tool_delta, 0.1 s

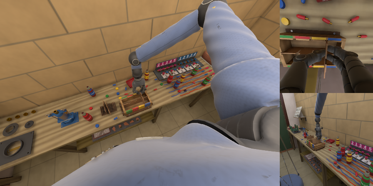R -2 773 506, 7 100 -5, 92 -5 39, 0, tips 0 -12 176, 15 10 178, -15 9 178. Base. Head -15 57. Camera 1725, 0 84 54, 100 0 0

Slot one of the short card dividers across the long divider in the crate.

R498500504500504500500t500512495i500491496m500490496
